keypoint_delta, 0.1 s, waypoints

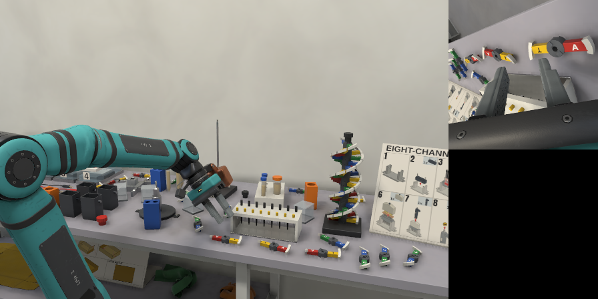R -5 500 1132, 57 78 -24, -67 62 41, 37. Base. Camera 590, 0 25 97, 100 1 0

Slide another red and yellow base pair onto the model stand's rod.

R501498500500508522483502479 B500500500
